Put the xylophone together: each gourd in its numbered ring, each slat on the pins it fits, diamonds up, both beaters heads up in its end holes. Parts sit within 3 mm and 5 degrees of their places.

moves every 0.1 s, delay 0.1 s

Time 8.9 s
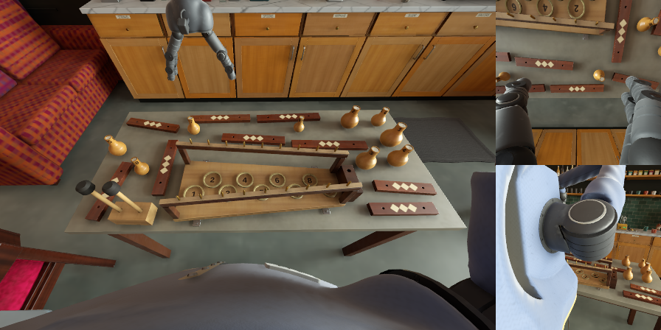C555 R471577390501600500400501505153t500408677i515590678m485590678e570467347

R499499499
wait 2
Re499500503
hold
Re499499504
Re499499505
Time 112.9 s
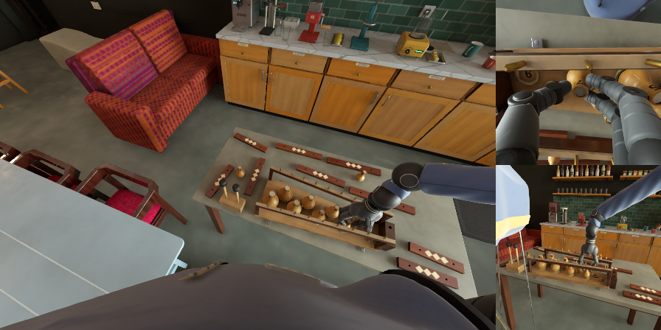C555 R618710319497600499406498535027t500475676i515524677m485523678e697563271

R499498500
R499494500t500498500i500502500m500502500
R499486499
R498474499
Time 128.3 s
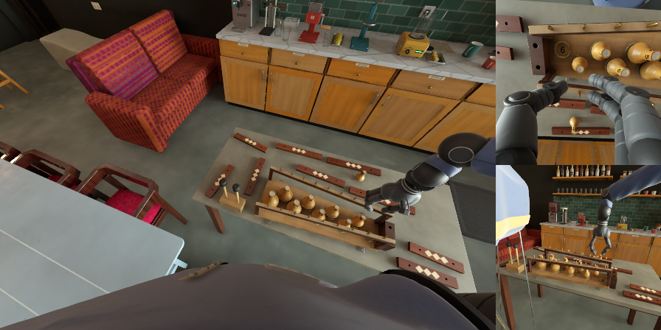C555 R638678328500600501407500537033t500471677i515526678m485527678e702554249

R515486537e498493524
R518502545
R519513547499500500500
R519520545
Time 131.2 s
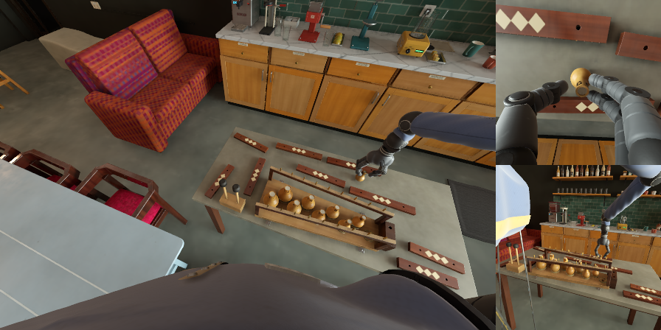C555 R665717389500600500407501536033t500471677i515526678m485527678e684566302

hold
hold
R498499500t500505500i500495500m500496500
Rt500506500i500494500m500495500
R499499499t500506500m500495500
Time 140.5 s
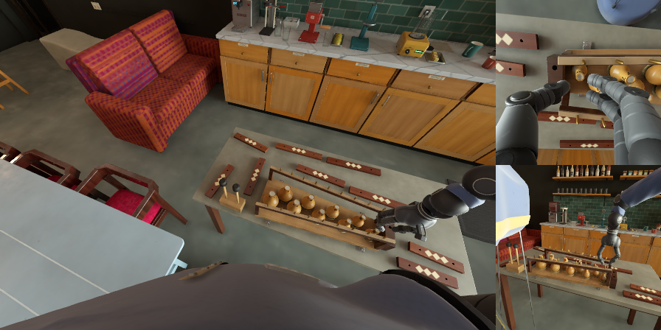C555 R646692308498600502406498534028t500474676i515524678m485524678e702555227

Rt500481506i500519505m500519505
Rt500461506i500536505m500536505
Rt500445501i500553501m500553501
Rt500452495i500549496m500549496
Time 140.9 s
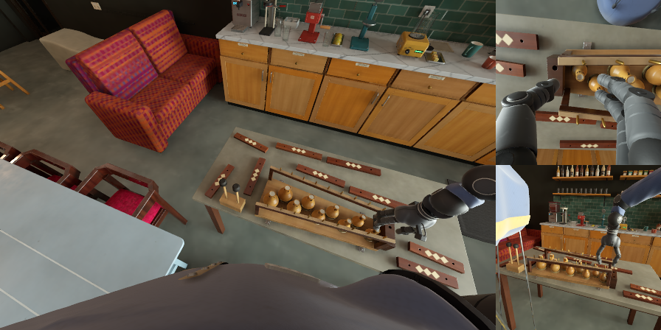C555 R646692308498600502406498534099t500437683i515559684m485559684e702555227

Rt500473494i500532494m500532494
Rt500487496
Rt500495498
hold
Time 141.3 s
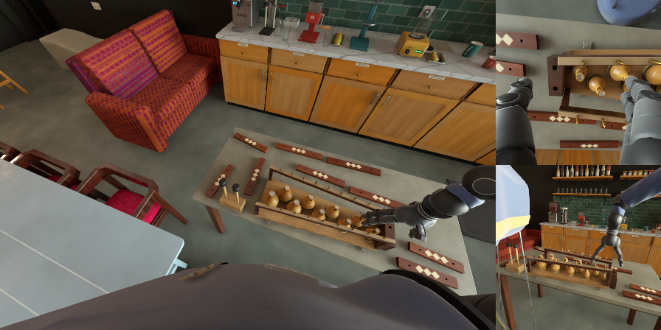C555 R646692308498600502406498534153t500408677i515590678m485590678e702555227

R501498501500498500500t500509500i500492500m500492500
R505497503500495500500t500512500i500488500m500488500
R511497506500492500500t500511500i500489500m500489500
R517497509500488500500t500508499i500489499m500490499
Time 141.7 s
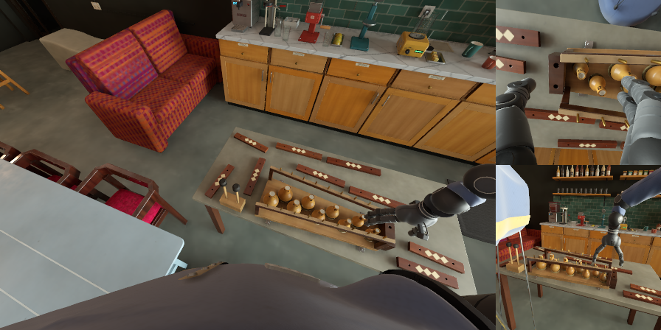C555 R648691309498600502404498530141t500418677i515580679m485580679e702555227

R523496512500484499500t500507499i500489499m500489499
R526495514500482499500t500506500i500489500m500489500
R527495515500481499500t500506500i500488500m500488500
R527495514500481499500t500507500i500487500m500487500
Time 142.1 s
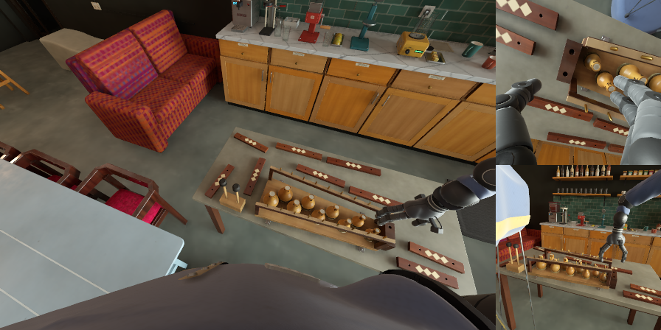C555 R659690316498600501400498503117t500427677i515566678m485566678e702555227

R527495515501481499500t500508500i500488500m500488500
R527495515501481499500t500508500i500488500m500488500
R527495515500481499500t500509500i500488498m500488499
R526494515500481499500t500509500i500488494m500488494
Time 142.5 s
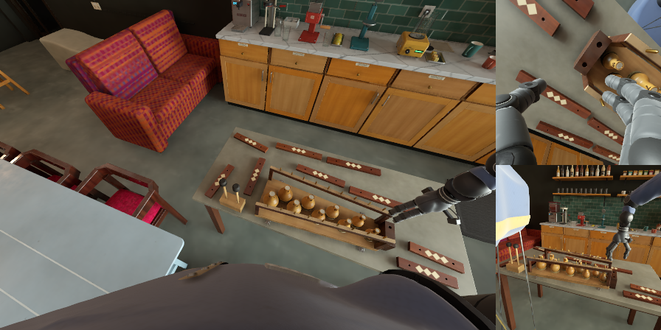C555 R671689322498600501403498475092t500437677i515550677m485551678e702555228

R524495515500480499500t500510500i500488488m500488488
R520495514500481499500t500510500i500494493m500492491
R517495516500481498500t500510499i500496492m500496492
R514495519500481498500t500511492i500497493m500497493
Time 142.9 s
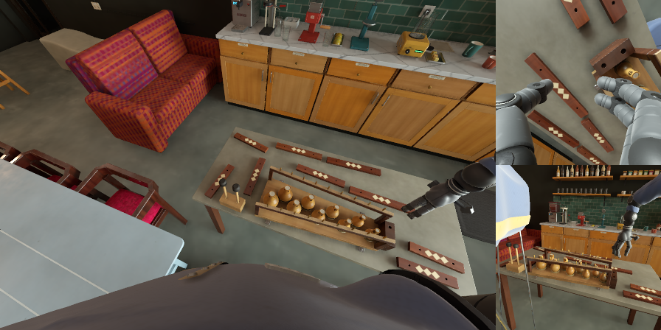C555 R680688329498600500414499449067t500449677i515539667m485538667e702555232

R509495523500481499500t500512487i500497494
R506495526501481499500t500511488i500499500m500499500
R502495525501483499500t500507499i500496499m500496499
R498496521500486499500t500497503i500500499m500500499
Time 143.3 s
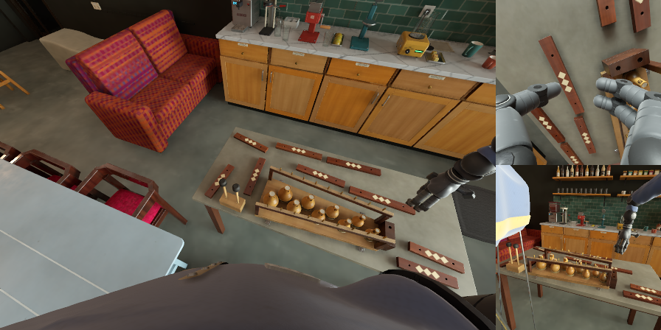C555 R684686339499600501431499428050t500463665i515535663m485535663e702555241

R496496517500489499500t500499499i500500499m500500499
R496496513500492499500t500502495i500500499m500500499
R496498513500491499500t500506495i500496499m500496499
R494500518500487500500t500501496i500501500m500501500
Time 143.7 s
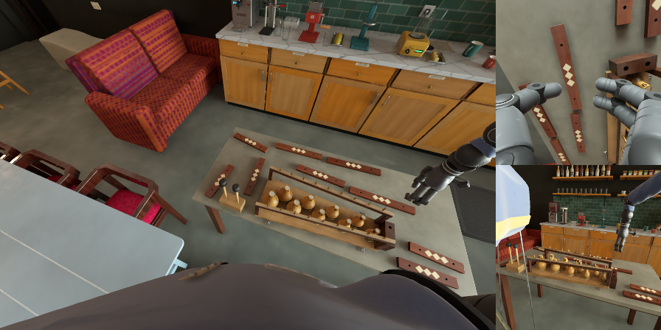C555 R683686345499600500440499420049t500463663i515535661m485535661e701555246

R493504521500485500500
R493510521501484499500e497499528
R495521517501488499500e496501526
R496534513e495509527
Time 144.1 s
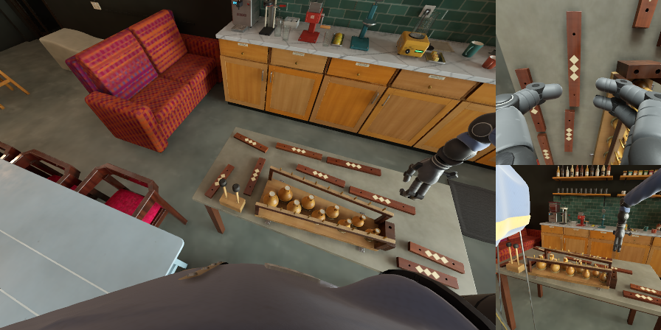C555 R681691354500600500460500408050t500464660i515535661m485535661e700555258

R497548506500499500500e494515526
R499553501e493518526
R499553499e493516524
R498549498
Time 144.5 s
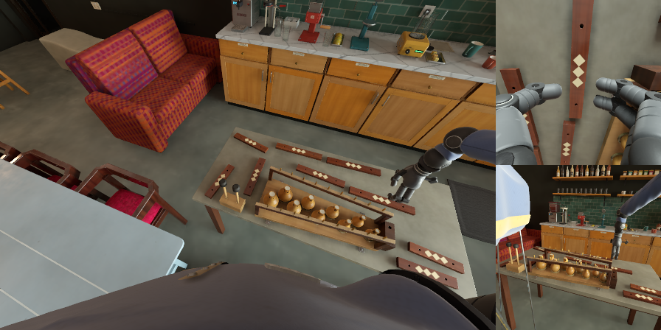C555 R680710356499600499461499408050t500463660i515536661m485536661e698561267

R499539498
R499527497
R499515498
hold
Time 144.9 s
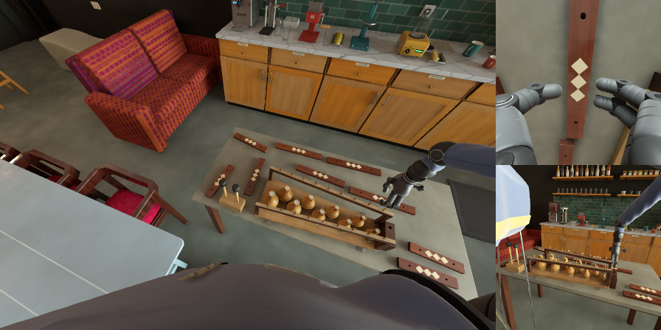C555 R680725356499600499461499408050t500463660i515536661m485536661e695567274

hold
R499498499
R499499499
R500502499
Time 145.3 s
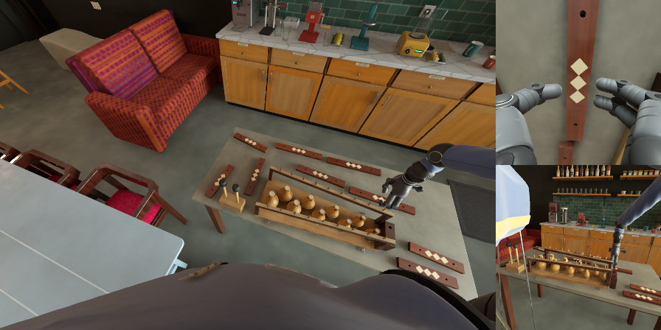C555 R680726356499600500461500408050t500463660i515536661m485536661e695567274

R501506498500500499500
R501511498
R500515499
R499515499
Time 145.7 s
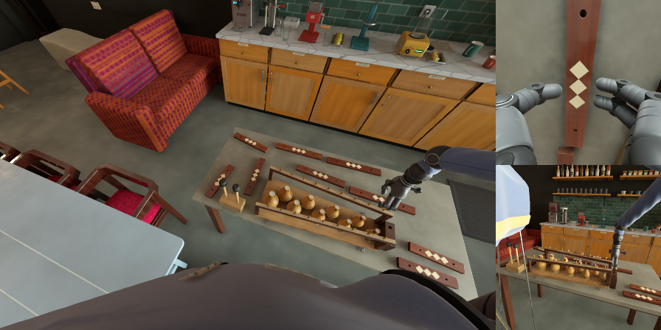C555 R681731356500600500461500408050t500463660i515536661m485536661e695569276

R498511499
R499505499
hold
R499499499
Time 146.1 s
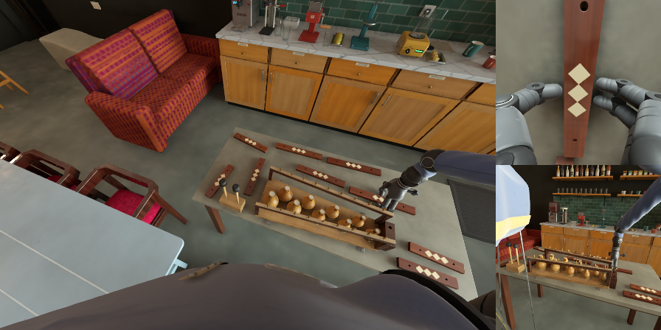C555 R681734356500600500461500408050t500463660i515536661m485536661e694571278

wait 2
Rt500504498i500495499m500495499
R499500499
Rt500504499i500495499
Ri500495500m500495500
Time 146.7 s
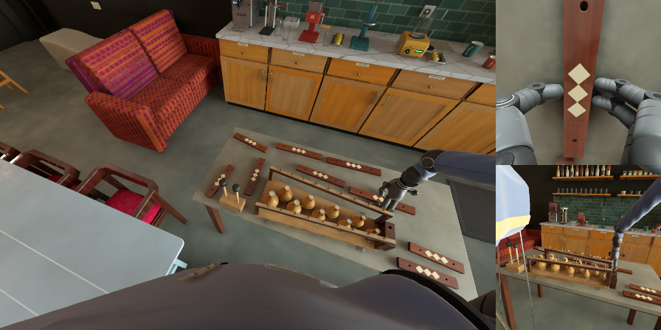C555 R681734356500600500461500408043t500467659i515532660m485532660e694571278

Rt500502500i500495500m500495500
Ri500495500m500495500
Rt500504499i500499499m500499499
Rt500508497i500496498m500496498
Rt500512495i500493497m500493497
Rt500512495i500492497m500492497
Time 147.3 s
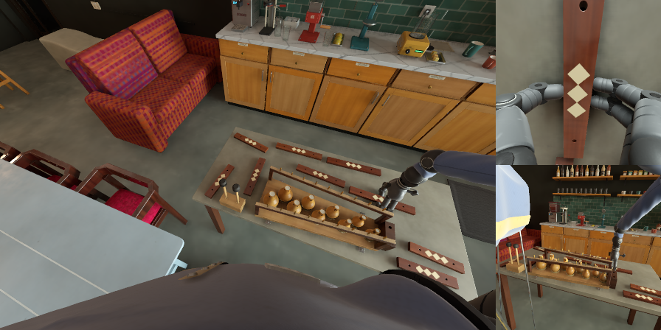C555 R681734356500600500461500408038t500468659i515529660m485529660e694571278

Ri500491497m500491497
R499497499
R499490499
R499479499
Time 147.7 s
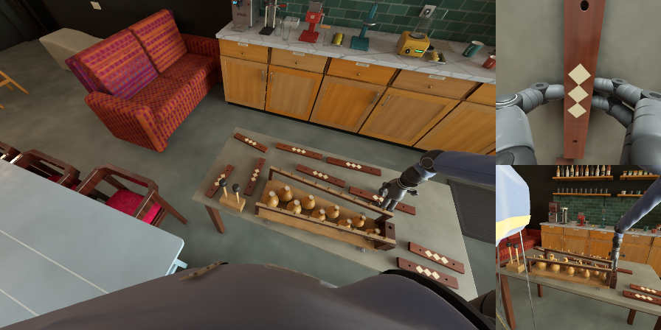C555 R681734356500600500461500408037t500470658i515529660m485529660e694570277

R497465499
R494453499
R489446500e506481485
R484444500500500500500e505482487
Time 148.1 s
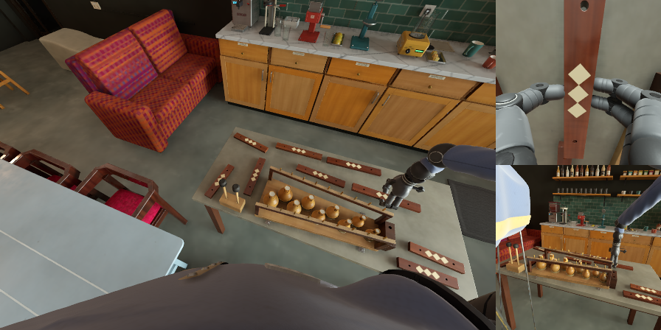C555 R679720356500600501461501408037t500470658i515529660m485529660e697564269

R477445501e504485489
R471449500e503488492
R464454500
R459461500499501500500
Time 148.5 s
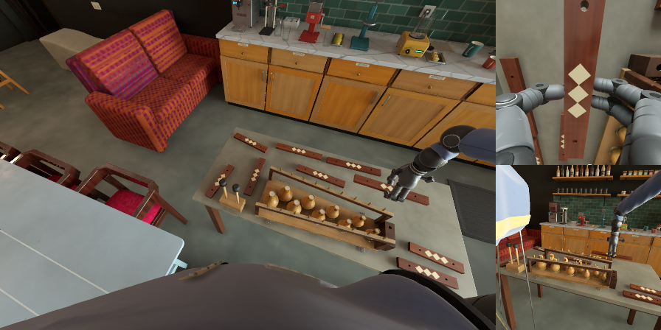C555 R670698356501600501461501408037t500470658i515529660m485529660e699557264

R461471501499508500500
R466480501499515501500
R468486500499519501500
R466488499499520501500
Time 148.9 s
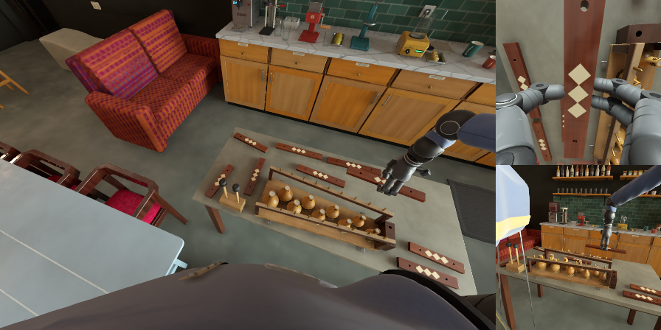C555 R657688356501600501451501413037t500470658i515529660m485529660e699556266

R461489500500520500500
R456490500500520500500e494500522
R450494500499519500500e493500527
R446496501499519501500e490502532
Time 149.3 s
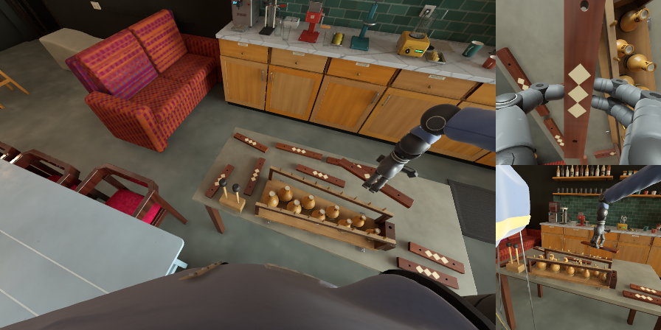C555 R641684356501600501428501430037t500470658i515529660m485529660e697557273

R442498500500518501500e487506535
R441498500500518501500e485507537
R442499499500517500500e483506540
R441498500500517501500
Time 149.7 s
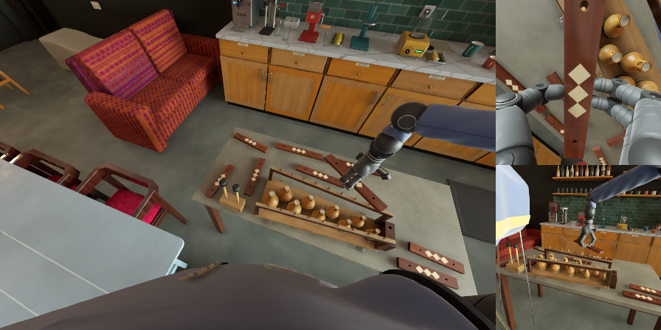C555 R616684357501600500411501455037t500470658i515529660m485529660e689559293

R441499501500517501500
R441499500500518501500
R441499500499518500500e472506546
R441499499499517501500e467494549
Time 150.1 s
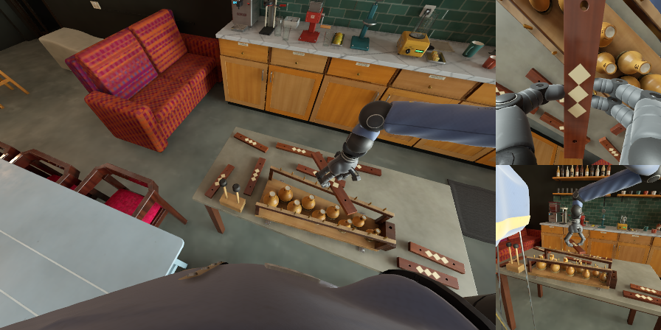C555 R592684357501600500402501479037t500470658i515529660m485529660e679562312

R440499501500517501500e464492549
R441499500500517501500e461497546
R441499499500518501500e457495546
R442498499500518500500e455495545
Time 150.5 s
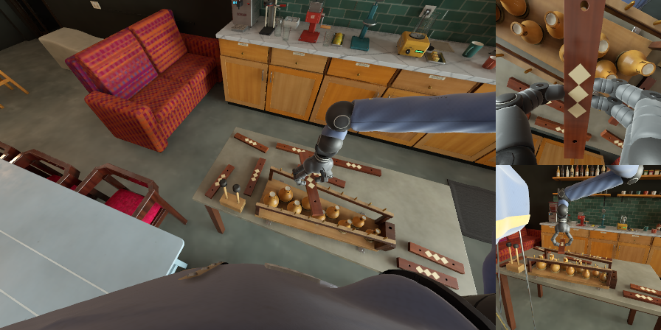C555 R568685357501600500400501504037t500470658i515529660m485529660e662559333

R441498500500518500500e453501542
R443499500500517501500e456506535
R454500499500514501500e462498528
R466501499500511501500e468490522
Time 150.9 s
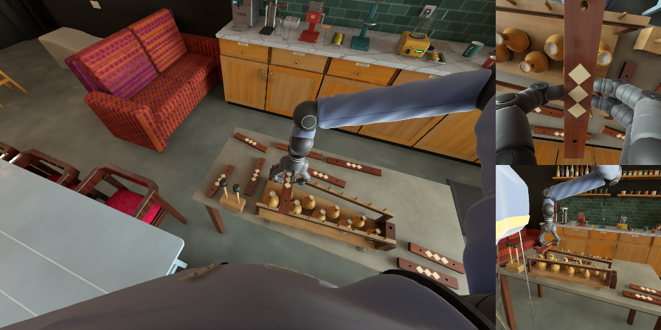C555 R545685357501600500404501529037t500470658i515529660m485529660e642559350

R479506499500506501500e482496512
R489510499e492506504
R496506499
R499502499500500500500
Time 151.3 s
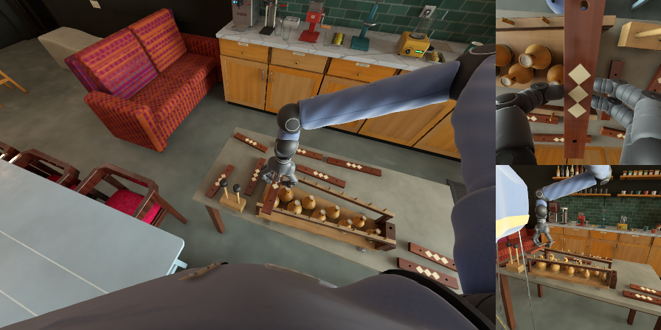C555 R538688357500600500407501536037t500470658i515529660m485529660e636559354

hold
hold
hold
R498501499
R498503499
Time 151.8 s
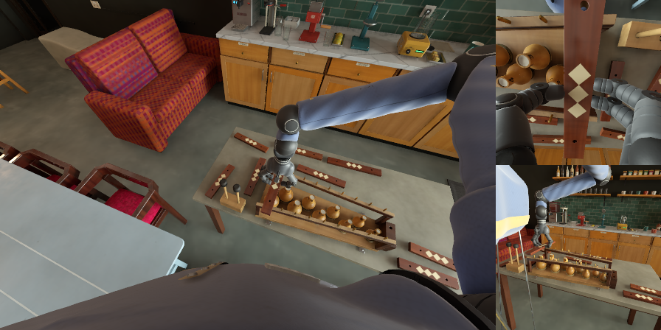C555 R538689357500600500407500536037t500470658i515529660m485529660e636559354

R498504499501500501500
R498504499
R498504499
R498504499
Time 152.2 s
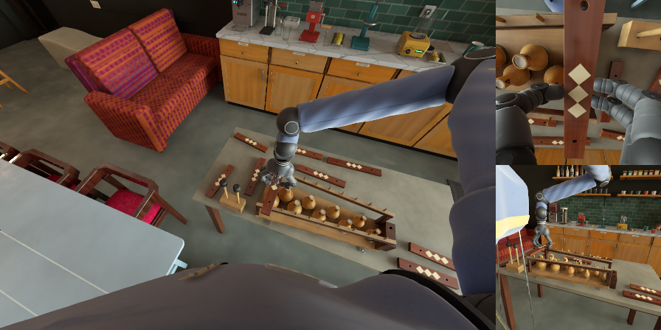C555 R537691357499600500407499536037t500470658i515529660m485529660e636561354

R499504499
R499504499
R499504499
R499504498
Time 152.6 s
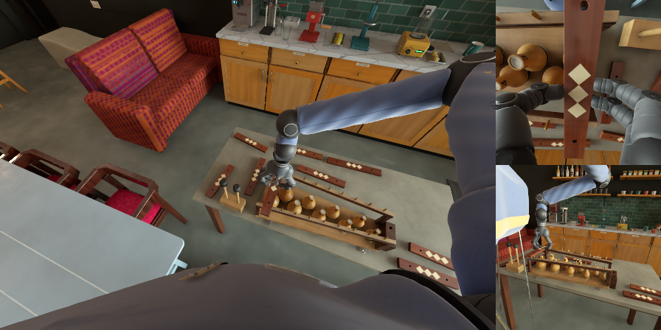C555 R537693357499600500407499536037t500470658i515529660m485529660e636563354

R499504498
R499505499
R499505500
R499504500
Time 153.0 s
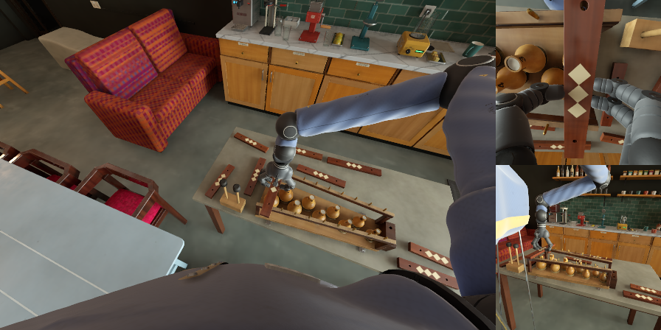C555 R537696357499600500407499536037t500470658i515529660m485529660e635564354

R499504499
R499504499
R499504499
R499502499
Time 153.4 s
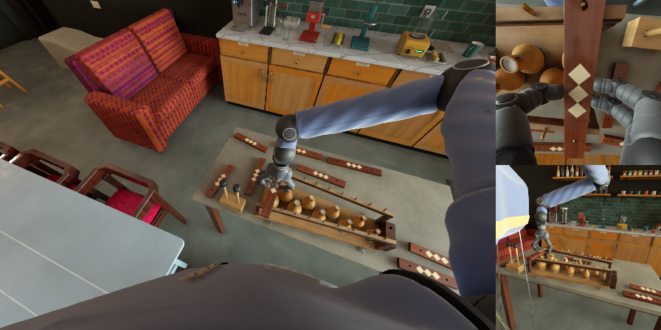C555 R537698357499600500407499536037t500470658i515529660m485529660e635566354

hold
hold
R499497499t500508498i500492497m500492497
R499496499t500503499i500497499m500497499
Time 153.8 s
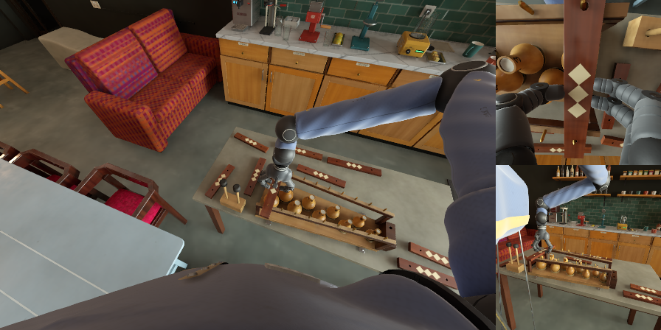C555 R537699357499600500407499536037t500470658i515529660m485529660e635567354

R499495499t500499500i500501500m500501500
R499495499t500498499i500502500m500502500
Rt500497500i500503500m500503500
Rt500497500i500504500m500504500
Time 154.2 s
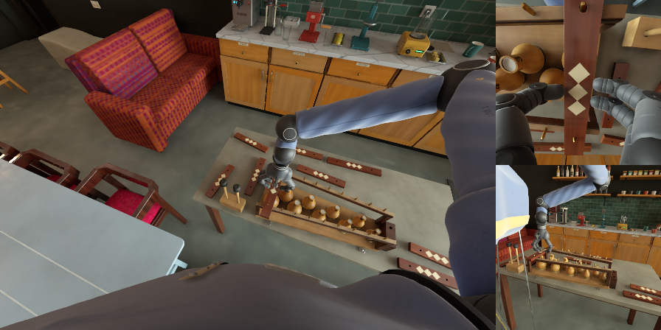C555 R537698357499600500407499536041t500467659i515530660m485530660e635566354

Rt500496502i500505501m500505501
hold
R499498499i500502501m500502501
R499491499
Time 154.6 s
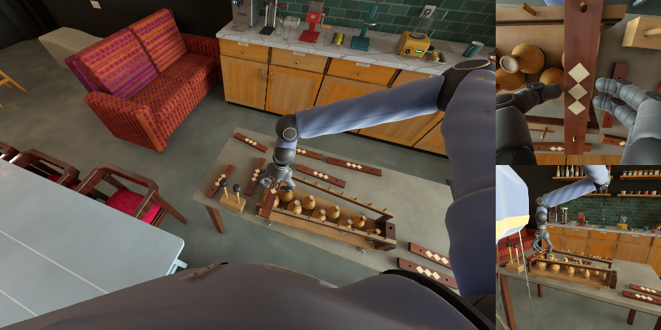C555 R537698357499600500407499536050t500463660i515535661m485535661e635566354

R500482499e504486499
R505470502e510478496
R512462505e517473491
R522467508499501500500e527476484
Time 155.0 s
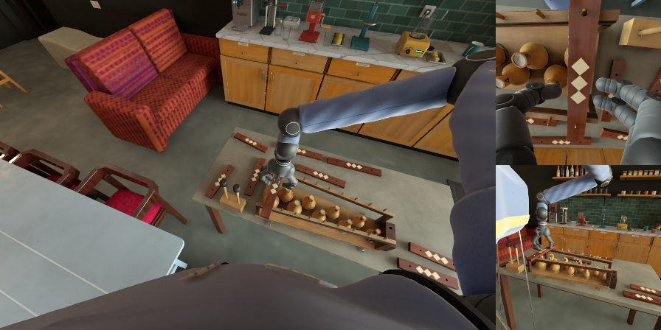C555 R540687358499600501407499536050t500463660i515535661m485535661e639558352

R528475512500504500500e529480481
R528488511500510500500
R525496510499515500500
R530503513499518499500
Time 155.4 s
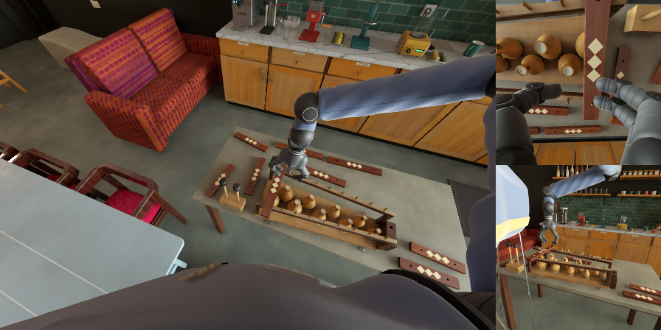C555 R550680363499600501411498545050t500463660i515535661m485535661e647551347

R539509516500519499500
R546511518500518500500e530506472
R549512519500517500500e531504471
R549513520500518500500e527505473
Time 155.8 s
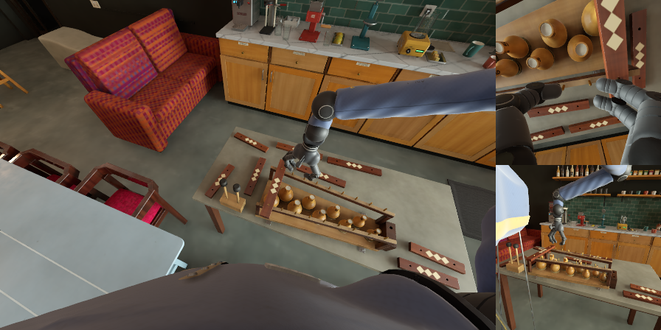C555 R567685370499600500425500567050t500463660i515535661m485535661e658555337

R549514520500518499500e524508475
R548511521501517499500e522505476
R548512521501517500500e520504477
R549512520501518500500
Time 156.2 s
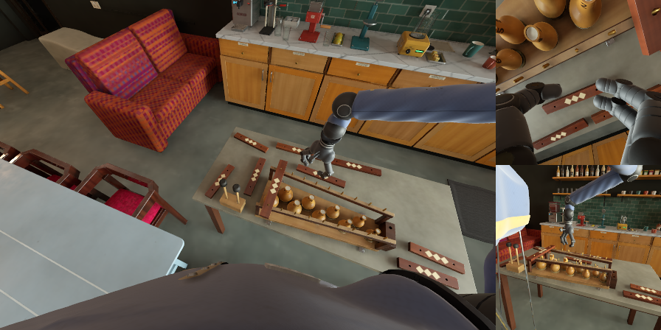C555 R589692380499600500447500585050t500463660i515535661m485535661e669556325

R550512520501518499500
R549512520501517499500
R548513520500517500500e510507486
R548512520500518500500e507505490
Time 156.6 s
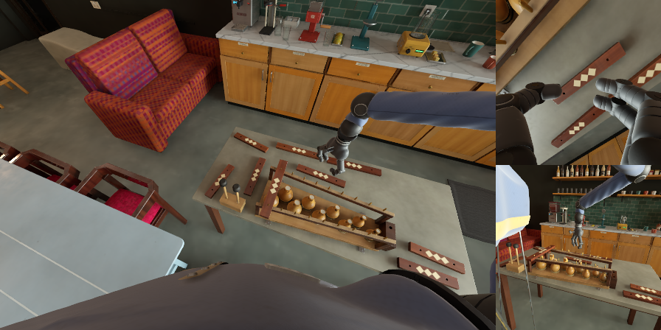C555 R608697388499600500467500594050t500463660i515535661m485535661e674559319

R549512520501518499500
R549513519501517499500
R549512519501517499500
R549512520501518499500e500509499
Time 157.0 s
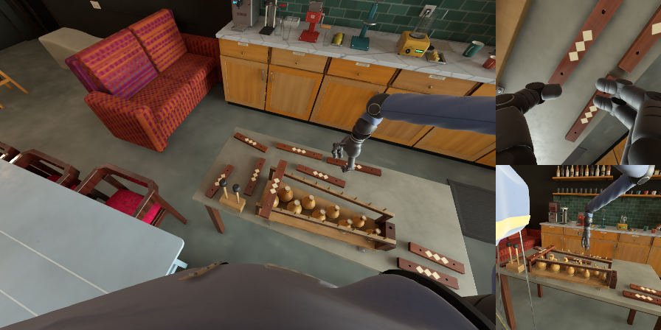C555 R631704398499600500495500600050t500463660i515535661m485535661e677562315

R548512520500518500500e497510503
R545511519500518500500e496511503
R541511516501517499500e495511505
R534514513501515499500
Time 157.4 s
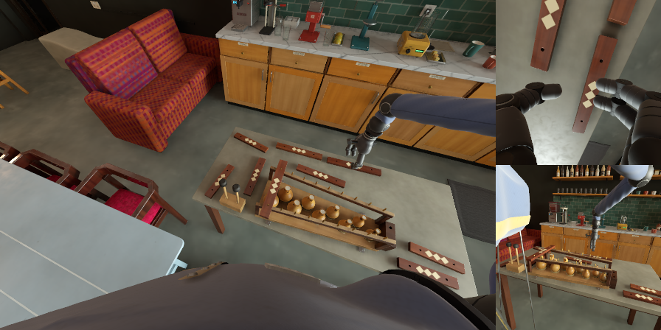C555 R648709405499600499518501598050t500463660i515535661m485535661e676565315

R527517510501512499500
R521525509501507499500
R516532507
R509530503
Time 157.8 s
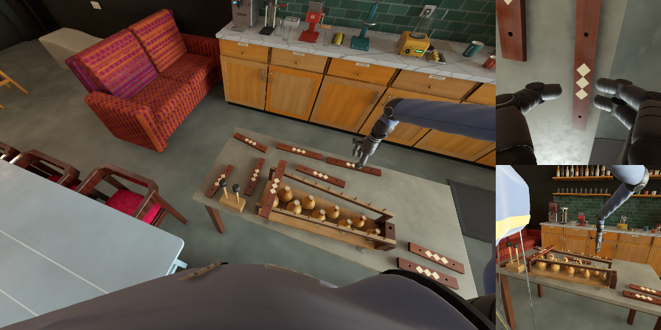C555 R660718410499600499533501595050t500463660i515535661m485535661e673571318

R503521500
R499509499
hold
hold
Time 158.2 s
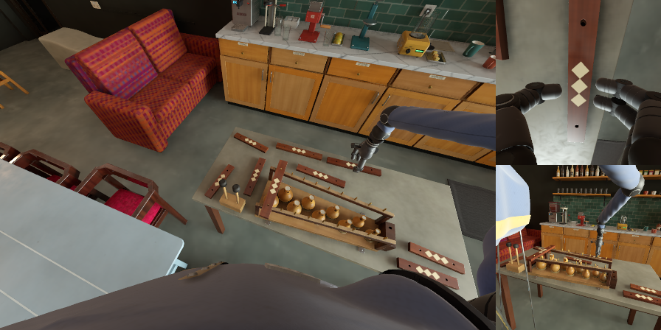C555 R661726410500600500532500595050t500463660i515535661m485535661e670577320

R499498499
hold
R501503500
R502508500e492507508
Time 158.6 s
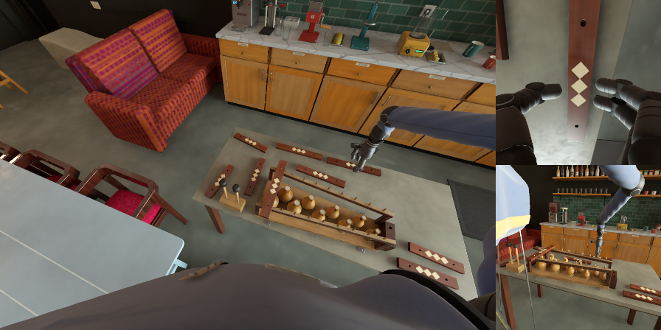C555 R661726411500600500532500595050t500463660i515535661m485535661e670577320

R501513500
R500514500
R498512499
R499507499
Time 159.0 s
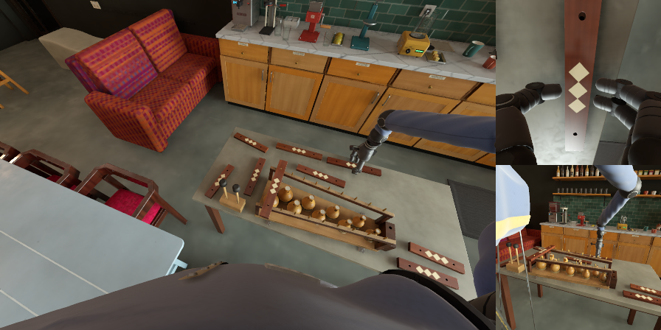C555 R662732411500600500532501595050t500463660i515535661m485535661e668579322

R499502499
hold
hold
hold
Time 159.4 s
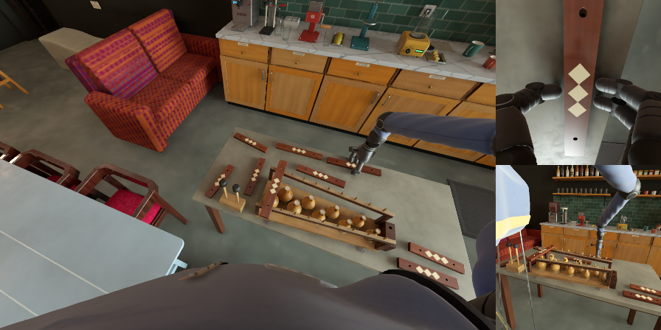C555 R662734411500600500532500595050t500463660i515535661m485535661e667581322

R499500499t500505498i500495499m500495499
R499501499
hold
Rt500504500i500494500m500495500
Rt500502500i500495500m500495500
